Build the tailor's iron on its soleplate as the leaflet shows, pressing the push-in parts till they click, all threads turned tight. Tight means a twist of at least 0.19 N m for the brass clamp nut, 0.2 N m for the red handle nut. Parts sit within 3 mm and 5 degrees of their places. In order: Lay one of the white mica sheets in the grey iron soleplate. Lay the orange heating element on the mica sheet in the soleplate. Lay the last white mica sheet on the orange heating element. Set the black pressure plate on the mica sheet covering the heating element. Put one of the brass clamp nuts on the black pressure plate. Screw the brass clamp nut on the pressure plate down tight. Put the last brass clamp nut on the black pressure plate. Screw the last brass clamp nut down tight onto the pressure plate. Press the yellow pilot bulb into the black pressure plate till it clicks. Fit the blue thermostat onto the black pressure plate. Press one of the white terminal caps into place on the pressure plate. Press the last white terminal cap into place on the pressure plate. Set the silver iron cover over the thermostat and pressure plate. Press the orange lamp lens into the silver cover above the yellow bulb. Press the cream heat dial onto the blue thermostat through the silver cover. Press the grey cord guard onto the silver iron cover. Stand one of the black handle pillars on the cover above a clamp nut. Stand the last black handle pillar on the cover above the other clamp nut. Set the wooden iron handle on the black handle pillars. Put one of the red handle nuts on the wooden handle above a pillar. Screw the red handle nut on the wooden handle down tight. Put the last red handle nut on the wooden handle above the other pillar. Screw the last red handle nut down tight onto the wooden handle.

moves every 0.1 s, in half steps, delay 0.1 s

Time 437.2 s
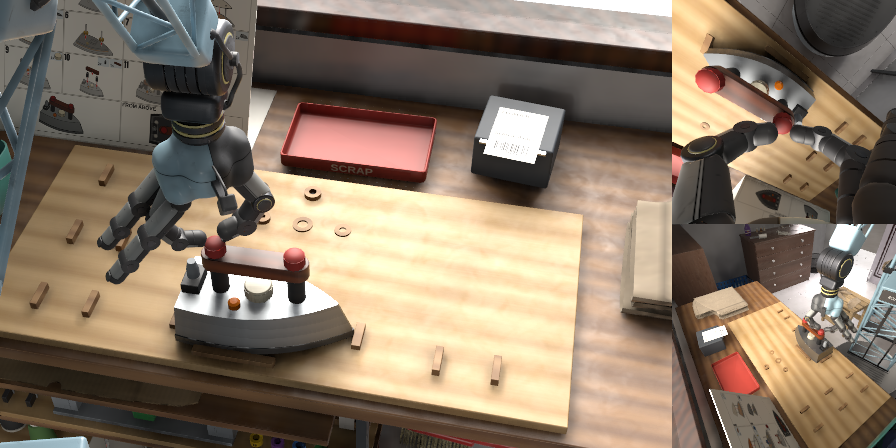C545 R460731473499600499410499457013t500480658i530625657m500517660r470624658e449572402

R500510500500516500500
R498514501500580500500
R497512500500604500500t500499502
R499510498498608501500
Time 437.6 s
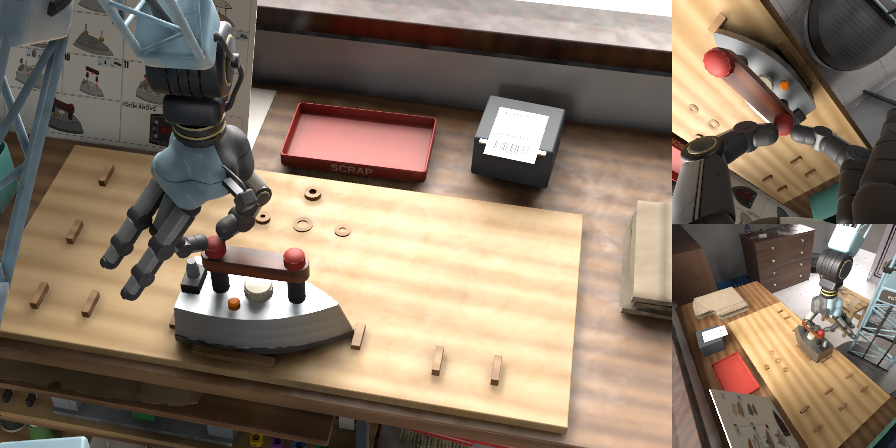C545 R460731473499600500412499452014t500481656i530625657m500518660r470624658e450572402

R499510498498610501500
R497510500498610501500t500498504
R497510500498608501500
R497510500498608501500t500498505
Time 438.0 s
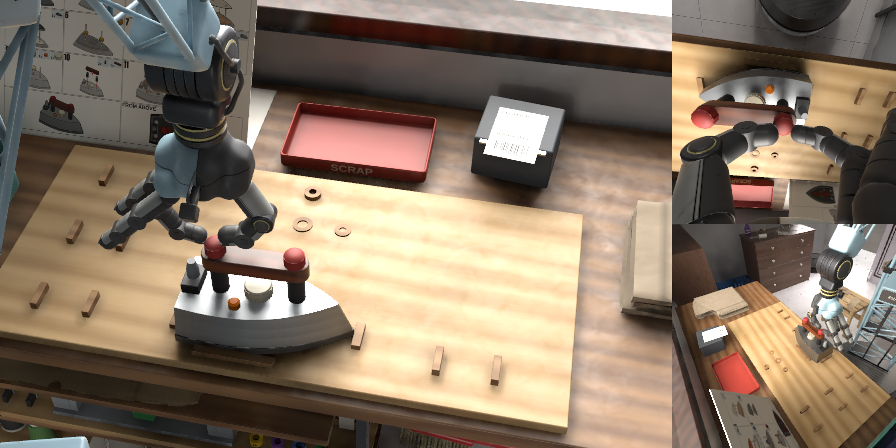C545 R460732474499600501403498524014t500481655i530625657m500518660r470624658e443571405

R497510500500608500500
R497510500500608500500t500497506m500498500
R497510500500608500500
R498510501500610500500t500496506
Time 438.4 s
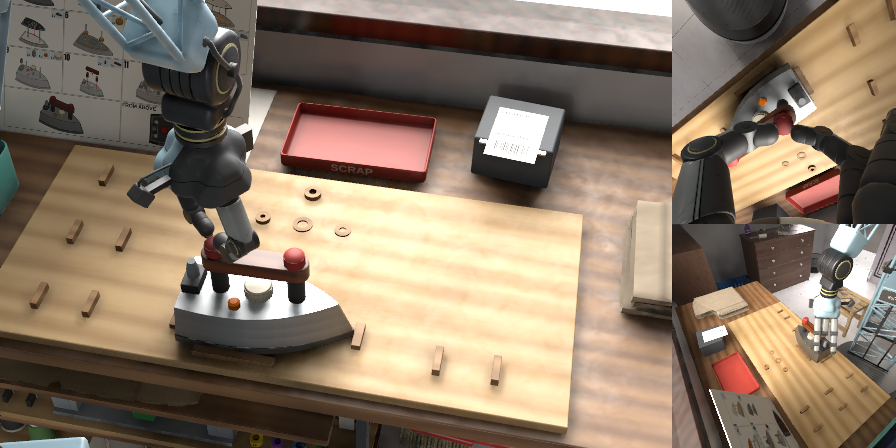C545 R461731474499600502444498583013t500481656i530625657m500518660r470624658e436570408

R498512501500610500500t500496506
R498512501500608500500t500496507
R498512501500608500500
R498512501500608500500
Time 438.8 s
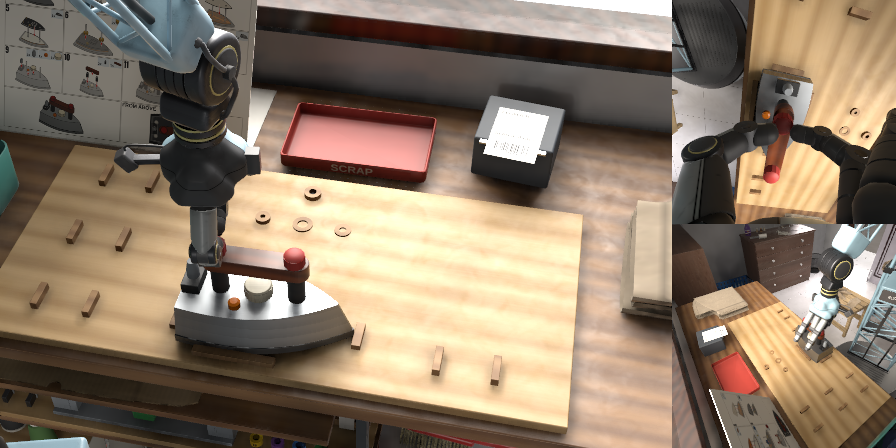C545 R461731474500600502514498599013t500481657i530625657m500517660r470624658e429570410

R498510501500608500500t500495507
R501506502499608498500
R500504503499578498500t500494506
R498502504502504499500m500501500
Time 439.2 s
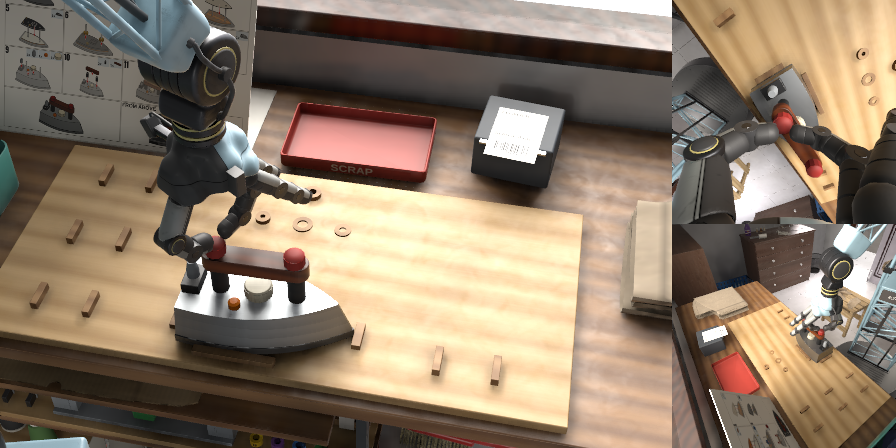C545 R461731473501600501577499564012t500481658i530625657m500517660r470624658e422571413

R500500503502434499500
R501500502502402499500
R498502501500398500500t500499500
R498500501500398500500t500502497
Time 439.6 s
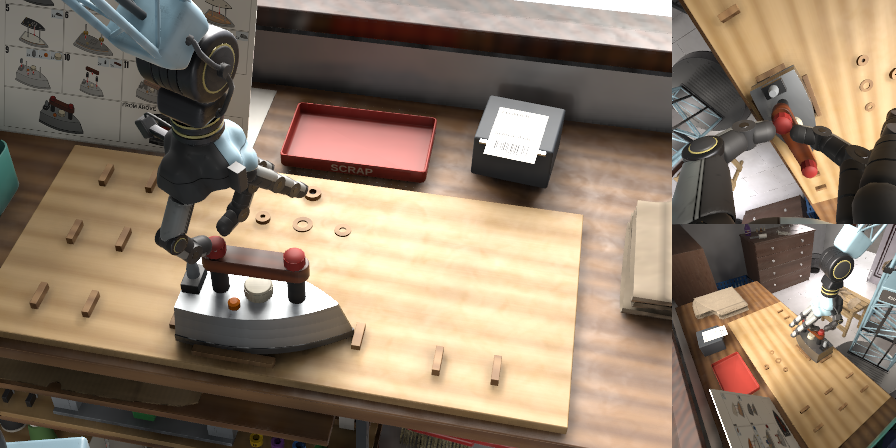C545 R461730474501600501558498581017t500477662i530625657m500517660r470624658e424570412

R500500500500398500500t500502496
R498500501500400500500t500503496
R498500501501400502500
R497500500501400502500
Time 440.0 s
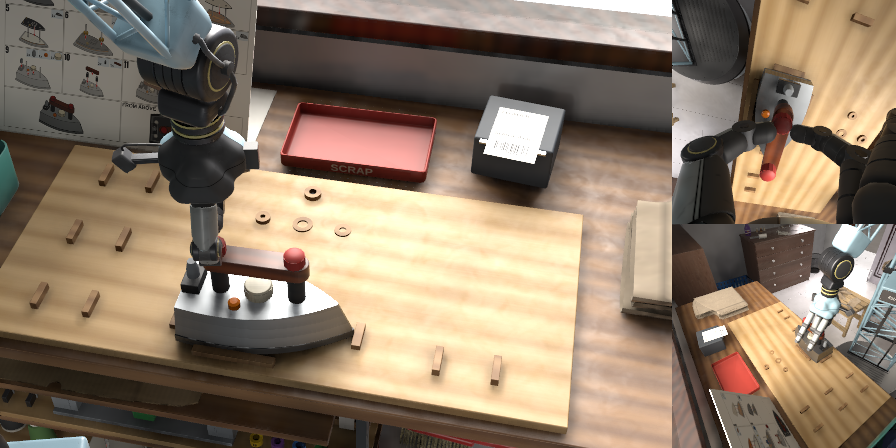C545 R460730474500600501491499600015t500479659i530625657m500518660r470624658e430570409

R499500498501400502500
R499500498500400500500
R499500498500400500500
R499500498500398500500
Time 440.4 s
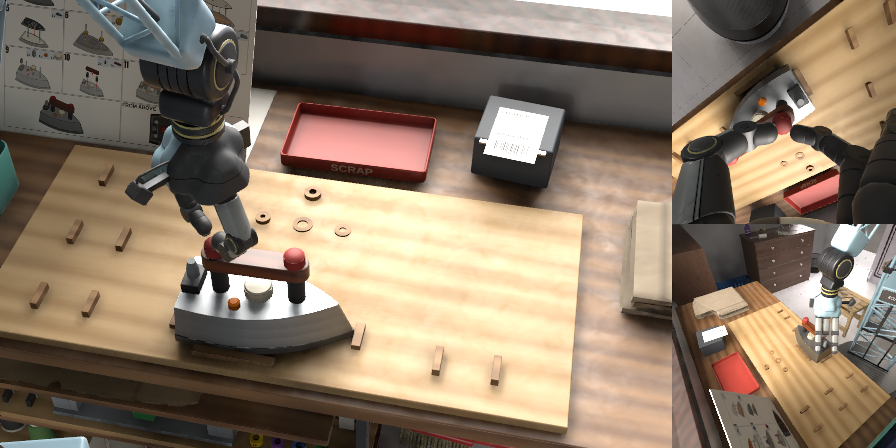C545 R460730474499600501429499570014t500480658i530625657m500518660r470624658e437570406

R499500498501396502500
R500500500501396502500
R502500499501396502500
R500502497500396500500
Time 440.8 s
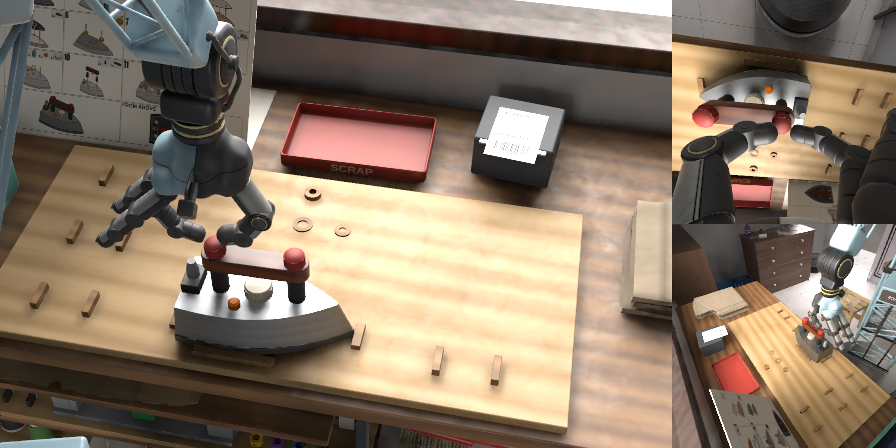C545 R460730473498600500400498505014t500480658i530625657m500518660r470624658e443571404

R500510497500394500500
R502516499500394500500
R500514500501426502500
R497510500501466502500t500499502
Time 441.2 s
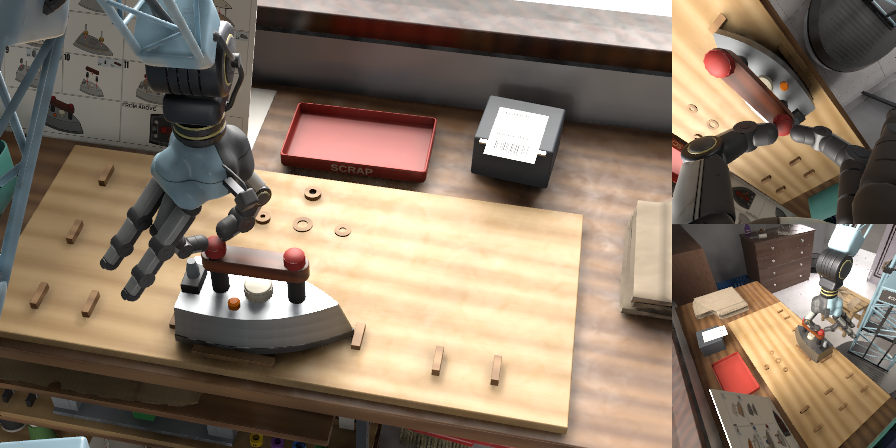C545 R460731473499600499423499437013t500481656i530625657m500518660r470624658e451572402

R497510500500494500500
Rt500498503
Rt500498504m500498500
R497510500500518500500
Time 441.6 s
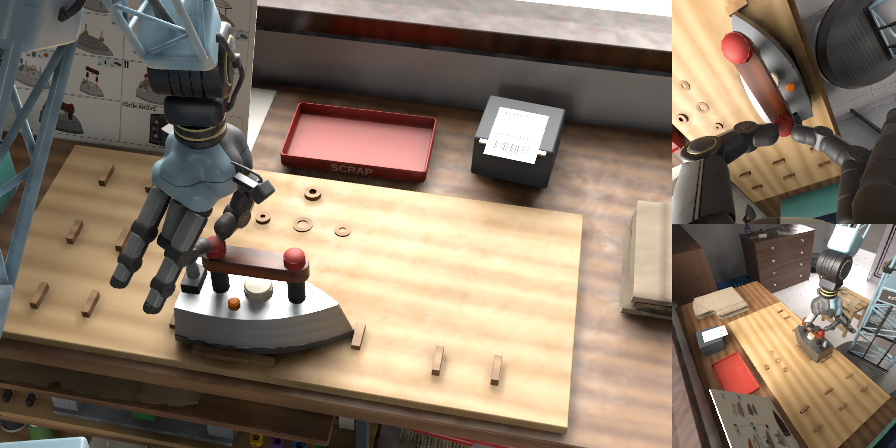C545 R460732473499600499434499425014t500482655i530625657m500519660r470624658e453573401

R497510500500554500500t500497505
R496510501498588501500
R497510500498606501500m500497499
R497512500498610501500t500496506
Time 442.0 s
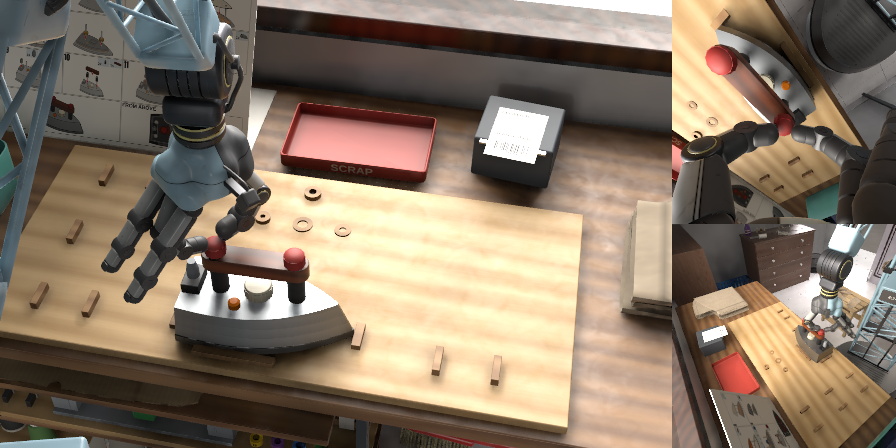C545 R460732473499600500414499449014t500481656i530625657m500519661r470624658e449572403

R499512498498608501500
R499512498498608501500m500497499
R499512498498608501500t500496506
R497512500500608500500t500496507
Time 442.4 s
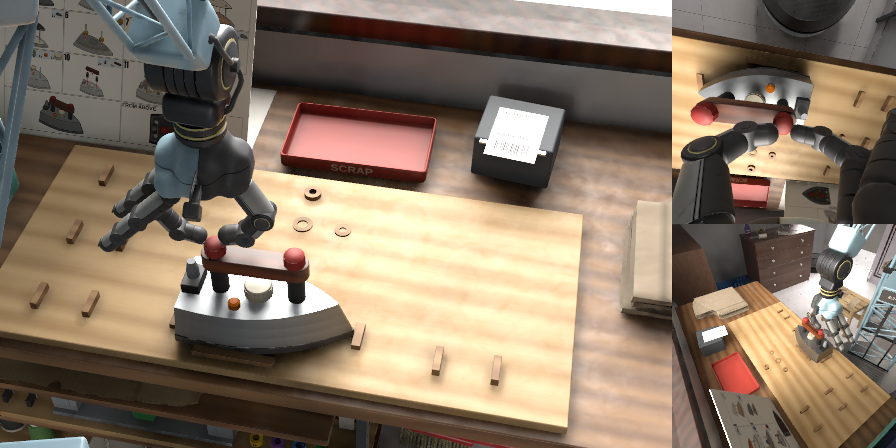C545 R460731474499600501402499520013t500481656i530625657m500518660r470624658e443571405

R497512500500608500500t500495507
R497514500500610500500
R497514500498610501500
R497514500498608501500
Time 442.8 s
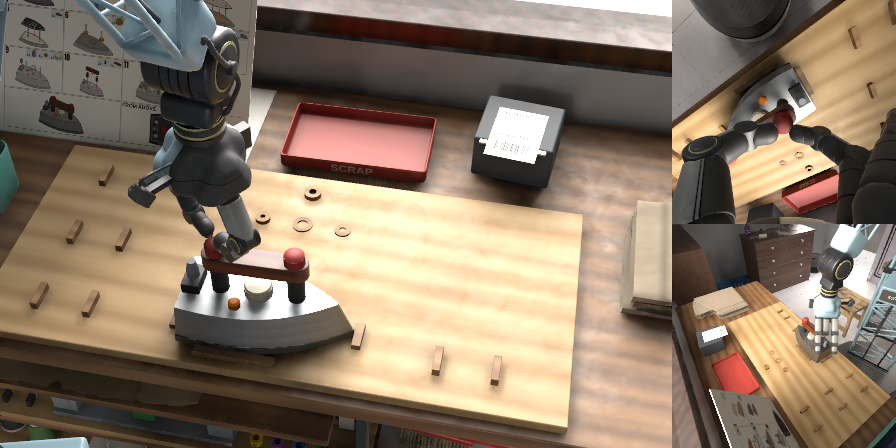C545 R461731474500600502441499581012t500481657i530625657m500517660r470624658e435570408

R497516500500608500500t500495507
R497516500502608499500
R498516501502608499500m500501500
R498516501500608500500t500494507
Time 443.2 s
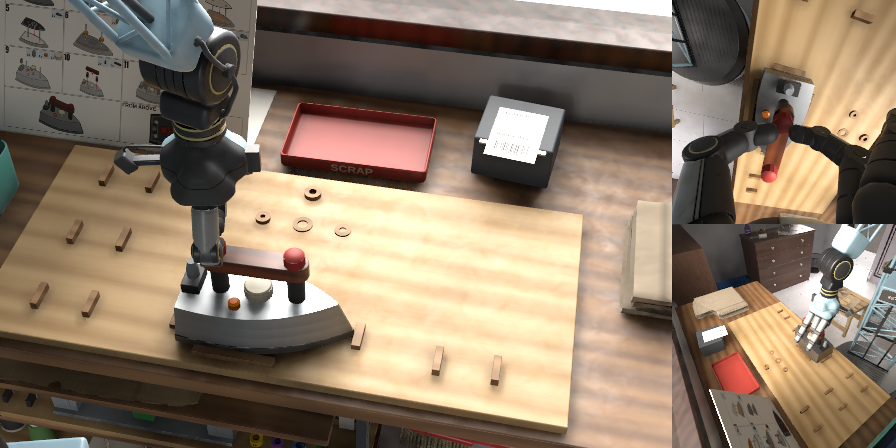C545 R461731474500600501510499599011t500481657i530625657m500516660r470624658e428570411

R500512503500608500500
R500508503500608500500e455508527
R500504503502590499500t500494506m500501500
R498504501502520499500
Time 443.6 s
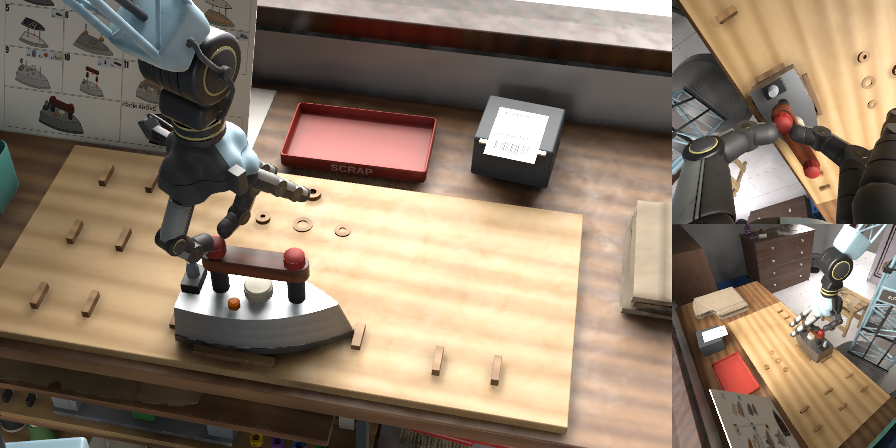C545 R461731473500600501574499567013t500481658i530625657m500517660r470624658e421571414

R500502503502446499500
R501502502502406499500
R500500503502398499500t500500499
R497500500500398500500t500503496
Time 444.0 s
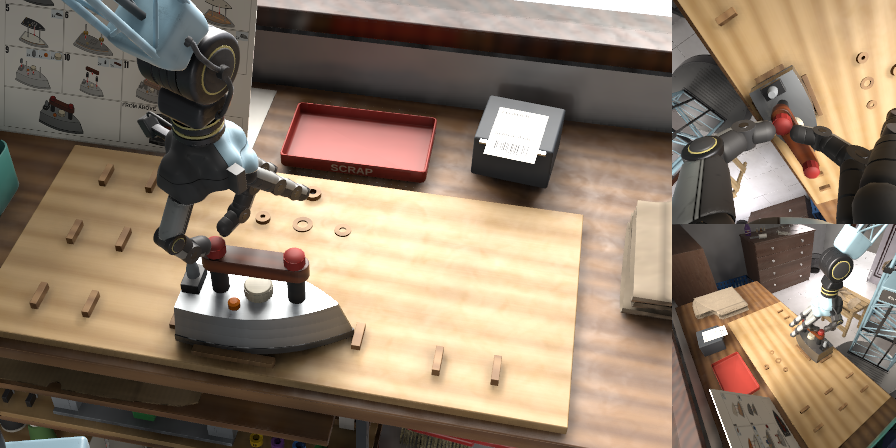C545 R461731474501600501561498579018t500476663i530625657m500517660r470624658e422571413

R498498501500398500500t500504495
R500498500500400500500t500504496
R498500501500400500500
R498500501500400500500
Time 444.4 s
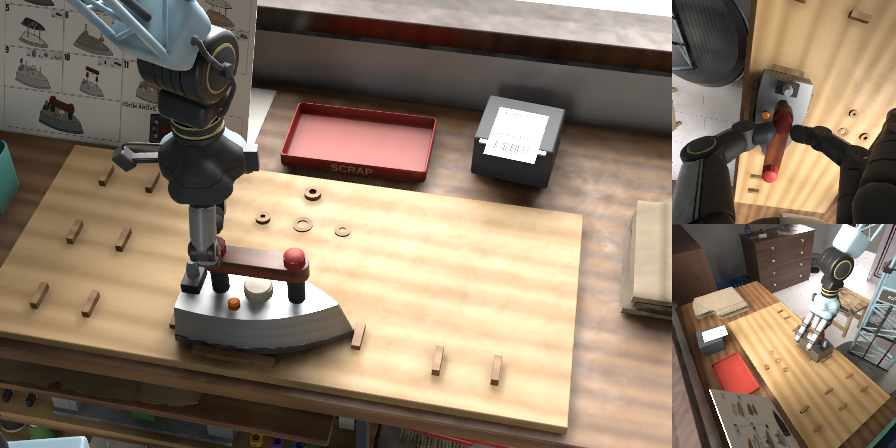C545 R460731474500600501495499600015t500479659i530625657m500517660r470624658e429570410

R498500501501400502500
R499500498501398502500
R500500497500396500500
R499500498500396500500
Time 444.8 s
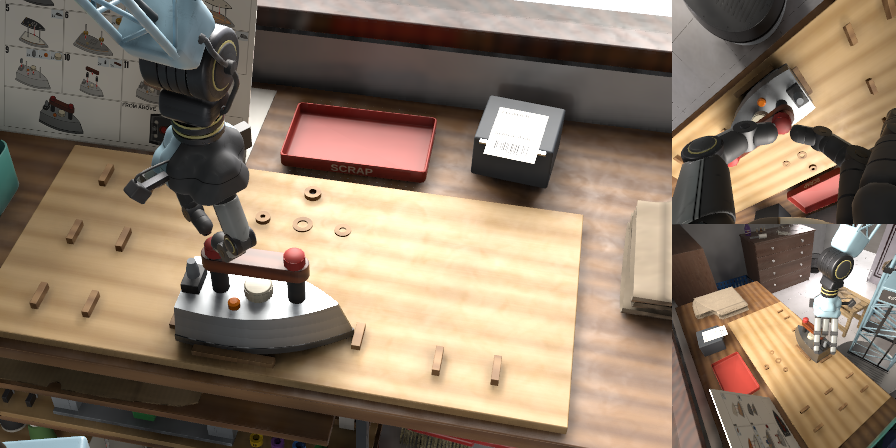C545 R460731474499600501431498572014t500480658i530625657m500517660r470624658e435570407

R499500498500396500500
R499500498500396500500
R500500497500394500500
R499500498501394502500
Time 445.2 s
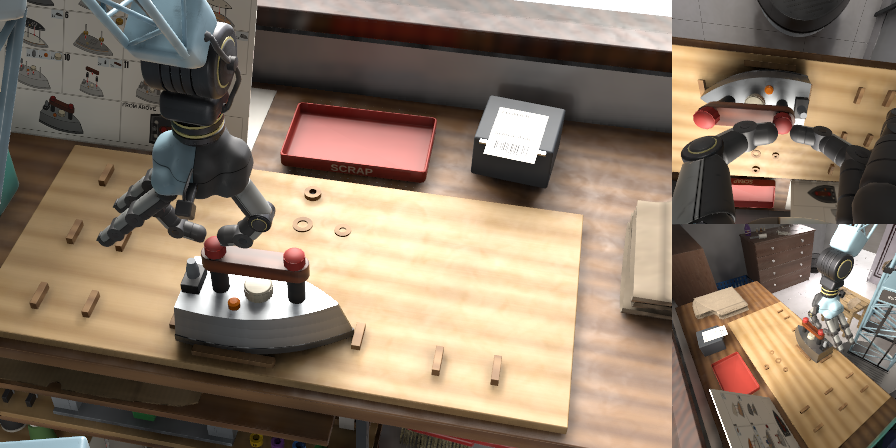C545 R460731473499600500400499508014t500480658i530625657m500517660r470624658e442570405

R500504497501394502500
R502508499500396500500
R500510500500450500500
R498512501500530500500
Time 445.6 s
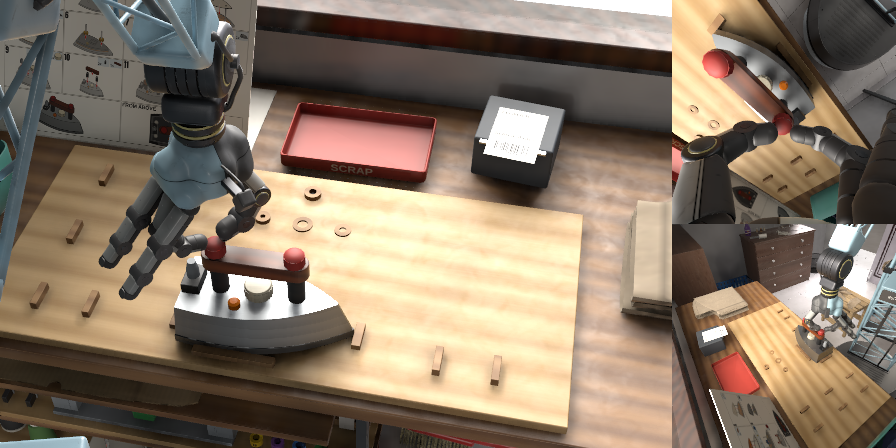C545 R460731473499600499421499438013t500481657i530625657m500517660r470624658e449572402

R497512500500590500500
R497512500498608501500t500499502
R499510498498610501500
R499510498498608501500t500499503
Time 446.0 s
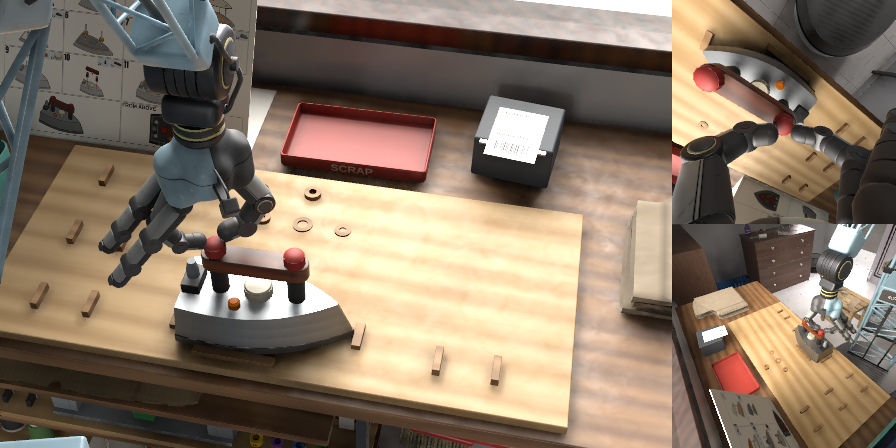C545 R460732474499600500404499473014t500481655i530625657m500518660r470624658e446571404

R497510500500608500500t500498504m500499501
R497510500500608500500m500498501
R497510500500608500500t500498505
R497510500498608501500
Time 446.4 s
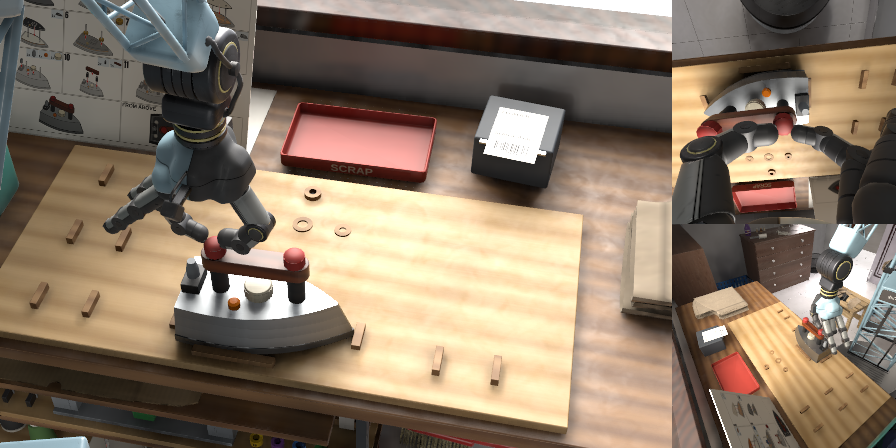C545 R460732474499600501410499544014t500481655i530625657m500518660r470624658e439571407

R498512501500610500500t500498506
R498512501500610500500m500498499
R498512501500608500500t500497506
R498514501500608500500
